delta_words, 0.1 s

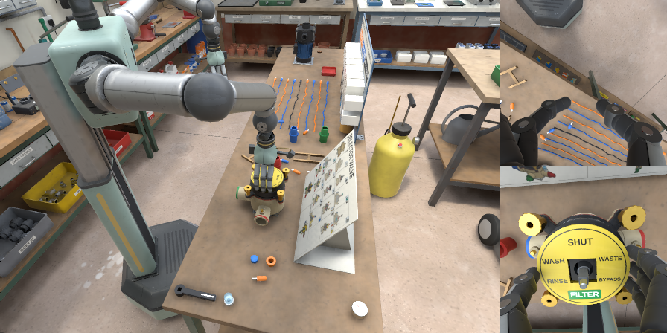R 26 694 749, 1 100 1, -23 2 -97, 111, tips 0 -66 146, 23 59 147, 0 63 146, -23 59 147. L -181 571 1303, 0 100 1, -28 -1 96, 32, tips 0 26 145, 23 -103 129, 0 -24 147, -23 -100 131. Base. Camera 857, -3 65 76, 100 5 0

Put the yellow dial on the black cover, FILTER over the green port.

R down 2 tipaway 0 close 16t500510502i500495501m500491502r500495501 L right 0 tipaway 0 open 1t500500500i500500500m500500500r500497497 B500500500
